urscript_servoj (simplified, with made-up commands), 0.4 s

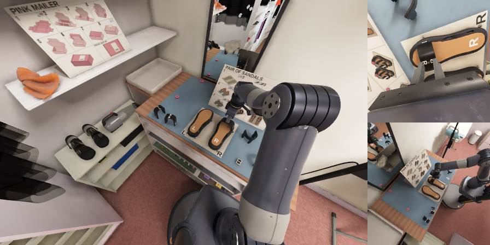R joints -26 46 70 0 63 -63, 537 236 117, 0 0 -100, -100 2 0, 24. Torso joints 511. Base. Camera 1 197 707, 48 34 -81, 58 -82 0
servoj([-0.4565, 0.8097, 1.2261, 0.0044, 1.1028, -1.0944])
rq_move(199)
set_torso([0.511])
set_base([0.000, 0.000, 0.0000])

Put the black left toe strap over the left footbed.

servoj([-0.3221, 0.7205, 1.3115, 0.0078, 1.0323, -1.1143])
rq_move(85)
